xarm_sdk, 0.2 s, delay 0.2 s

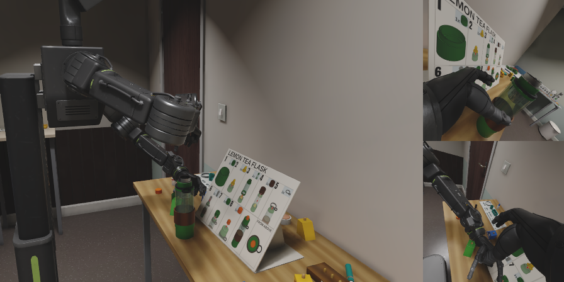R 380 -94 280, -22 25 -94, 76 66 -1, 70, tips 12 -1 104, 20 82 105, 6 81 105, -8 34 55, -18 33 50. L 381 -153 134, -52 -82 -24, -84 54 0, 77, tips 13 6 104, 20 -84 105, 5 -84 105, -8 -33 55, -18 -33 50. Base. Camera -9 -1190 586, 40 88 -24, 91 -41 2
right.set_servo_cartesian([379.8, -93.8, 280.2, -179.5, -19.5, 130.8])
right.set_gripper_position(735)
right.move_thumb(12.4, -0.8, 104.4)
right.move_index(20.0, 81.7, 105.4)
right.move_middle(5.5, 81.4, 105.2)
right.move_ring(-8.1, 34.2, 55.2)
right.move_little(-18.0, 33.0, 49.5)
left.set_servo_cartesian([381.0, -152.8, 134.2, 179.3, -76.3, -121.7])
left.set_gripper_position(814)
left.move_thumb(12.9, 5.6, 104.4)
left.move_index(19.8, -84.2, 105.4)
left.move_middle(5.4, -84.2, 105.2)
left.move_ring(-8.0, -33.3, 55.4)
left.move_little(-17.9, -33.1, 50.0)
base.move(0.0, 0.0, 0.0)

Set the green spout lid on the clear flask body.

right.set_servo_cartesian([403.7, 2.9, 248.0, -179.8, -11.8, 139.8])
right.set_gripper_position(741)
right.move_thumb(12.3, -2.2, 104.8)
right.move_index(20.0, 80.6, 105.5)
right.move_middle(5.5, 80.9, 105.2)
right.move_ring(-8.2, 34.1, 55.2)
right.move_little(-18.0, 32.9, 49.0)
left.set_servo_cartesian([380.8, -152.3, 134.3, 179.4, -76.3, -121.8])
left.set_gripper_position(819)
left.move_thumb(12.8, 5.8, 104.4)
left.move_middle(5.4, -84.0, 105.2)
left.move_ring(-8.0, -33.5, 55.1)
left.move_little(-17.7, -33.2, 49.6)
